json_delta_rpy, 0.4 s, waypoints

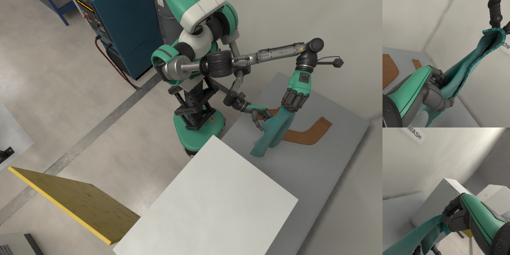R 581 -76 1342, 15 -39 -91, 34 -84 42, 0, tips 14 45 122, 19 58 125, 4 56 125, -12 52 122, -27 54 110. L 546 -101 1156, 86 -44 -28, -46 -89 0, 37, tips 14 -21 124, 21 -72 125, 4 -73 125, -12 -73 122, -28 -75 109. Base. Camera 544 -589 1993, -30 27 -91, 75 66 -5

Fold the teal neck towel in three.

{"right": {"position": {"x": -0.2, "y": 0.1, "z": 0.2}, "rotation": {"roll": 0.2, "pitch": -0.3, "yaw": 0.3}, "thumb": {"thumb_x": 7.2, "thumb_y": 35.3, "thumb_z": -22.9}, "index": {"index_x": 1.0, "index_y": -23.9, "index_z": -11.2}, "middle": {"middle_x": 1.0, "middle_y": -12.3, "middle_z": -6.2}}, "left": {"position": {"x": -0.1, "y": -0.1, "z": 0.0}, "rotation": {"roll": 0.0, "pitch": 0.1, "yaw": -0.1}, "thumb": {"thumb_x": 0.1, "thumb_y": 0.2, "thumb_z": 0.0}, "index": {"index_x": -0.1, "index_y": 0.9, "index_z": 0.0}, "middle": {"middle_x": 0.0, "middle_y": 0.2, "middle_z": -0.7}, "ring": {"ring_x": 0.0, "ring_y": 0.6, "ring_z": 0.0}, "little": {"little_x": 0.1, "little_y": 0.4, "little_z": 0.0}}, "base": {"forward": 0.3, "left": 0.0, "turn_left": 0.0}}
